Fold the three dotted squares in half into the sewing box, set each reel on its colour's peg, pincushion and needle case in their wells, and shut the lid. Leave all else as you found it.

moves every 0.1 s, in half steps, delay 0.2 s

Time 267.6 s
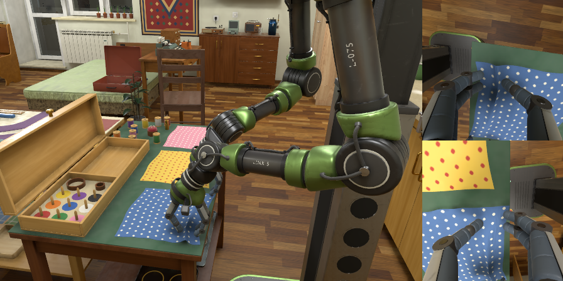C524 R496642470501600500599500487033t500475645i512526647m488525647e578562519 L487641422501600500400501510031t500524645i512477646m488476646e571560372

R488500501t500499500i500501500m500501500 L490500501t500502500i500498500m500499500
R474498503t500496500i500504500m500503500 L476500505500502500500t500504500i500496500m500496500
R459498507500502500500 L461500507500504500500
R447498509t500496500i500504500m500504500 L451500508500506500500t500504500i500496500m500496500
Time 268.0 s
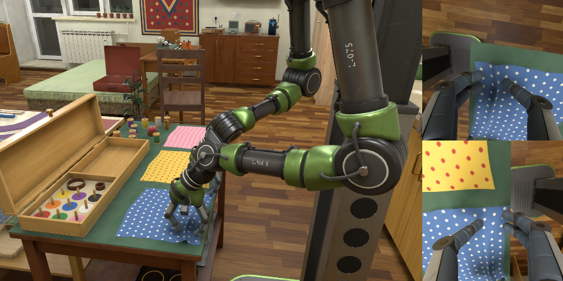C524 R495642470501600500599499487033t500475645i512524647m488525646e578562519 L486641422501600500400501510033t500525645i512475646m488476646e570560372

R439500510t500497500i500503500m500504500 L443500509t500504500i500496500m500496500
R437500510500502500500t500496500i500504500m500504500 L441498509500504502500t500504500i500496500m500496500
R439500510m500503500 L443498509500504502500t500504500i500496500m500496500
R443498509500502502500t500497500i500504500m500503500 L447498509500506500500t500503500i500497500m500497500
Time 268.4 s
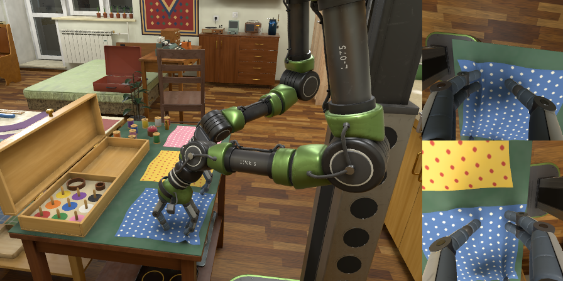C524 R485642472501600500599499486043t500469645i512530647m488530647e573564512 L476642424501600500401501513044t500531645i512470646m488470647e565563379

R453498508500502502500t500498500i500502500 L457500507
R465500506 L466500504
R478502503 L480502502
R488504501 L490504501
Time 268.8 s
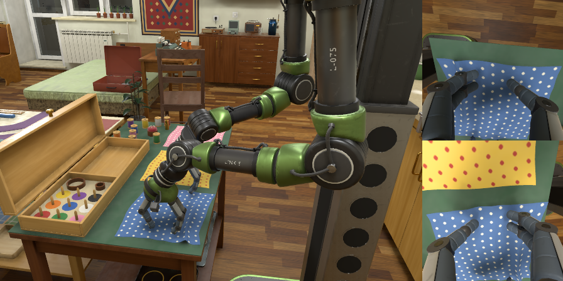C524 R476642473501600500599499485049t500467645i512532647m488532647e568566508 L468642425501600500401501516049t500534645i512468646m488468647e559565384

R494508501 L496508500500500502500
R496512500 L498512500
R498516500 L498514500
R498516500 L498516500
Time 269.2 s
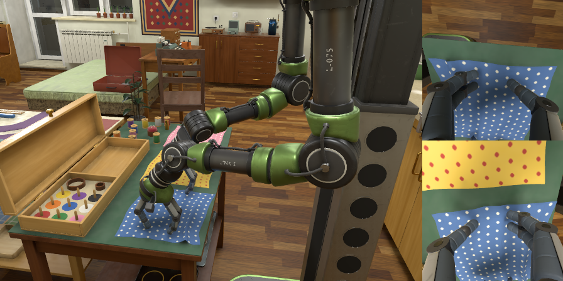C524 R474643473501600500599500485049t500466645i512532647m488533647e567566507 L466643425501600500401501516049t500534645i512467646m488468647e558565384

R500516500 L500514500
R500512500 L500512500
hold
hold
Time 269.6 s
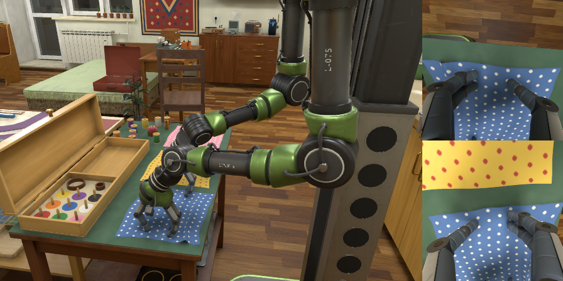C524 R474645473500600500599500485049t500466645i512532647m488533647e566566506 L466645425501600500401500515049t500534645i512467646m488467647e557565385

hold
Rt500505500i500495500m500495500 Lt500496500i500505500m500505500
hold
Lt500495500
Rt500505500i500495500m500495500 Lt500495500i500505500m500505500
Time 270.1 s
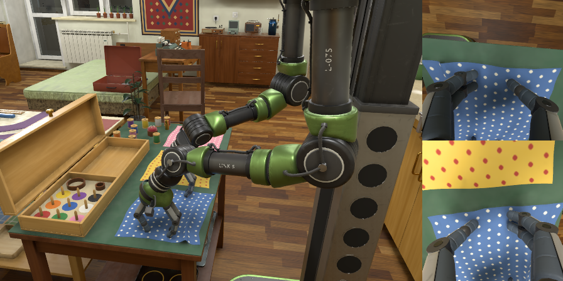C524 R474645473500600500599500485047t500467645i512532646m488532647e565566506 L466645425500600500401500515048t500533645i512467646m488468647e557565385

Rt500505500i500495500m500495500 Lm500505500
Rm500495500 Lt500495500i500505500m500505500
Rt500505500i500495500m500495500 Lt500495500m500505500
Rt500505500i500495500m500495500 Lt500495500m500505500
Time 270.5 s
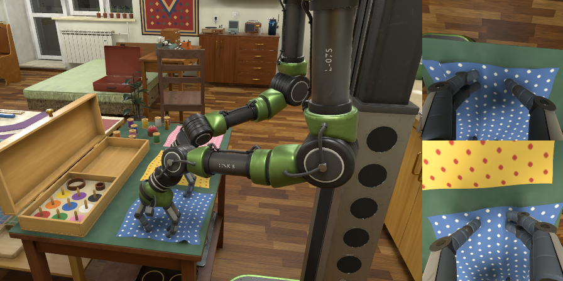C524 R474645473500600500599500485041t500472645i512531647m488528647e565566506 L466645425500600500401500515041t500529645i512469647m488474647e557565385

Rt500505500i500495500m500494500 Lt500495500i500505500m500505500
Rt500505500i500494500 L502504500t500495500i500500499m500505500
R500506502t500506500i500494500m500499500 Lt500495500i500499500m500505500
Rt500505500i500494500 Lt500494500m500505500
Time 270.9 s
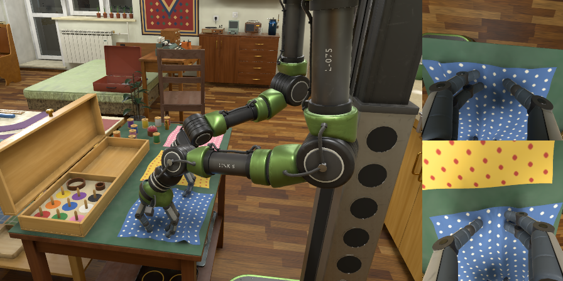C524 R474645473500600500599500485035t500475646i512528647m488527647e566566506 L465645425500600500401500515034t500526646i512470647m488479647e556565385

Rt500505500 Lt500499500m500505500
Rt500506500i500498500 Lm500505500
Rt500506500 Lm500505500
Rt500506500 Lm500505500
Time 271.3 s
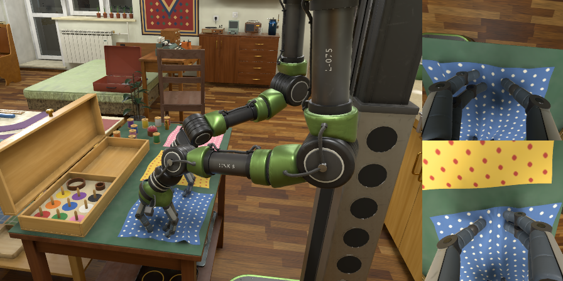C524 R474645473501600500599499484028t500481646i512526647m488527647e565566506 L465645425499600500401499515029t500524646i512469647m488485647e557565385

Rt500506500 Lm500505500
Rt500506499i500498499 Lm500505500
Rt500507499 Lm500505500
Rt500507499i500498499 Lm500505500
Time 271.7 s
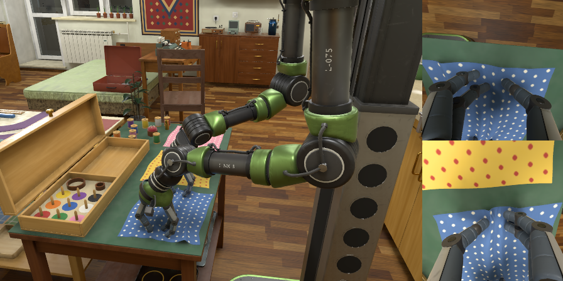C524 R474645473501600500599499484024t500486646i512527647m488527647e565566506 L465645425500600500401499516027t500524646i512470647m488490647e557565385

Lm500505500
Rt500505500m500499500 Lm500506500
Rt500505500 Lt500493498i500504499m500505498
Rt500505500 Lt500480493i500514497m500514493
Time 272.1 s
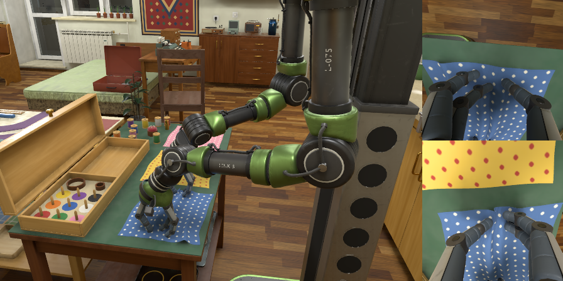C524 R473645473501600500599499485017t500493646i512525646m488528647e565566506 L465645425500600500401500516025t500525646i512470647m488495647e557565385

Rt500507496i500495499m500493498 Lt500471486i500524493m500521487
Rt500518489i500485496m500483495 Lt500473485i500526492m500522487
Rt500527481i500477492m500474491 Lt500480489i500519493m500518489
Rt500523483i500478492m500477492 Lt500485493i500510497m500518490
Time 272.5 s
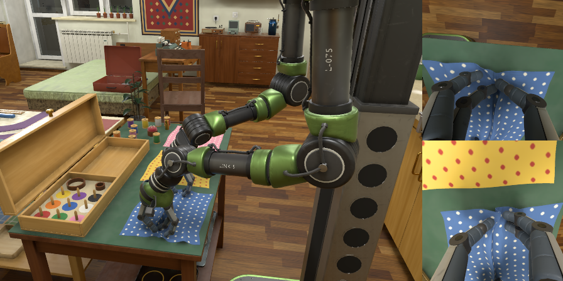C524 R473645473500600500599500485011t500497645i512523646m488526646e565566506 L466646425500600500401500516000t500506639i512485643m488504643e557565385

Rt500519487m500480493
Lt500485493i500508498
Lt500484491i500509496m500518489
Ri500482493
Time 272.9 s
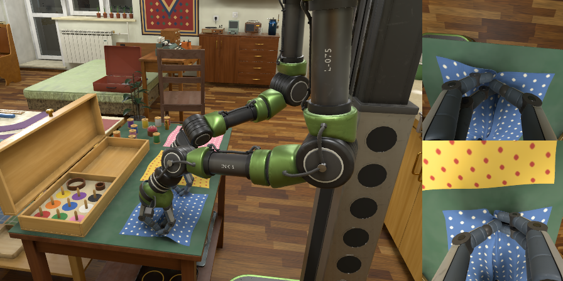C524 R473646473500600500599500485000t500507639i512516644m488517644e565566506 L466646425500600500401500515000t500503639i512492641m488505643e557565385

Rt500518487m500481492 Lt500483491i500510496
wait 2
R504498500 L502498500t500483490i500511495
R504492500 L502494500t500483489
R504486500 L502486500
R502482500t500518487i500482492 L502482500
R502478500 L502476500
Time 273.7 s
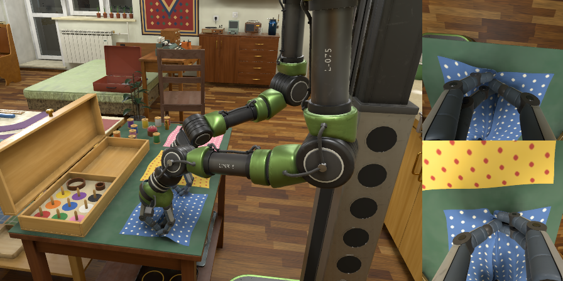C524 R474645473500600500599500485000t500507639i512515644m488516644e566566507 L466645425500600500401500515000t500502640i512493642m488505644e557565385

R500474500 L502476500
R502470502 L500470500
R500466502 L500466500
R500458500 L500458500
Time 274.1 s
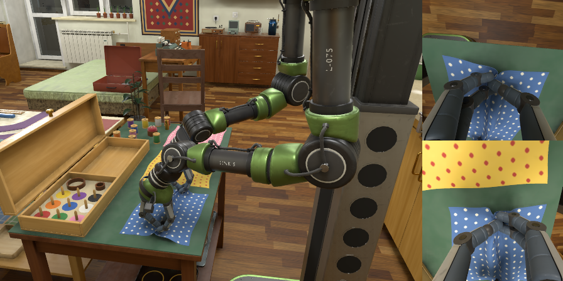C524 R474642473500600500599500485000t500508639i512515644m488516644e566566507 L466642425500600500401500515000t500501639i512493642m488505644e558565384

R498452500 L500452502
R498444500 L498444502
R496440500500498500500 L498440500
R496436500 L498436500500498500500
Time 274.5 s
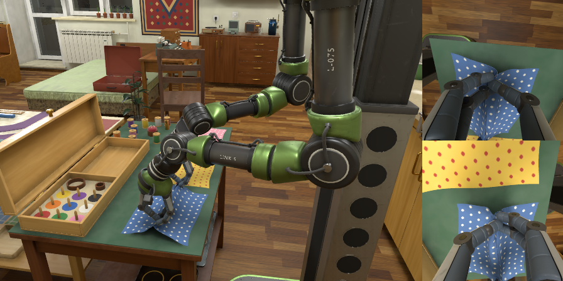C524 R473634473500600500599500485000t500508639i512515644m488516644e568566507 L465634425500600500401500515000t500501639i512493642m488505644e559565384

R496434500 L498434500
R496432500 L498432500
R494432501500498500500 L498432500
R494434501 L498434500500498500500
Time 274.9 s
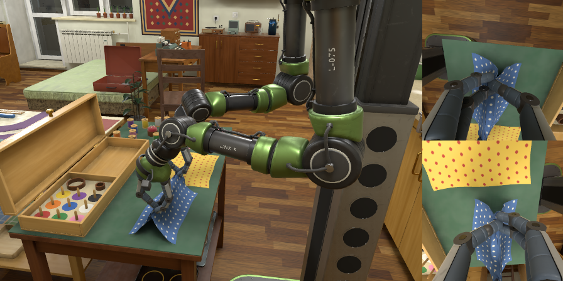C524 R472624474500600500599500485000t500508639i512515644m488516644e568566507 L465624425500600500401500515000t500501639i512493642m488505644e559565384

R496438500 L498438500
R496444500 L498444500
R498450500 L498448500
R498458500500498500500 L500458500
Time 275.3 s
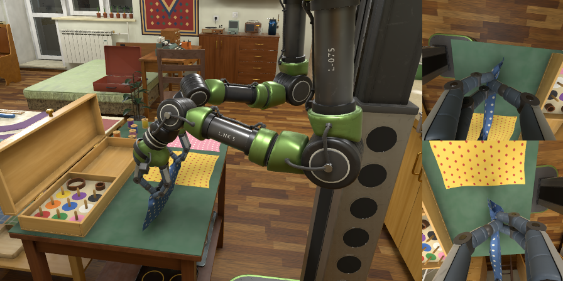C524 R471613474500600500599500486000t500508639i512515644m488516644e567566507 L464613425500600500401500514000t500501639i512493642m488505644e558565384

R498466500 L500466500
hold
R500490500 L502490502
hold
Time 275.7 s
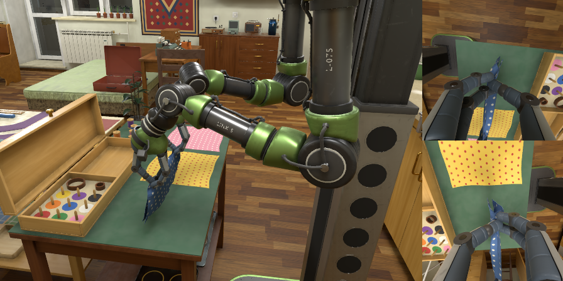C524 R471606474500600500599500487000t500508639i512515644m488516644e566566506 L464606425500600500401500514000t500501639i512493642m488505644e557565385

hold
L502498500
hold
hold
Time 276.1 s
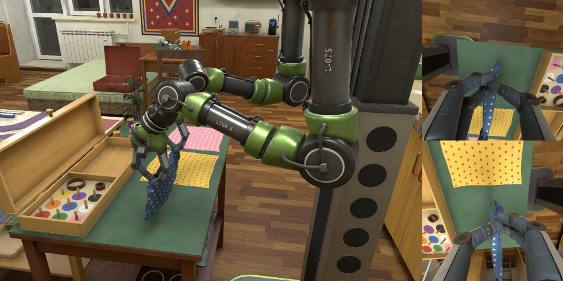C524 R470605474500600500599500487000t500508639i512515644m488516644e565566506 L464605426500600500401500514000t500501639i512493642m488505644e557565385

hold
R504498500
hold
hold
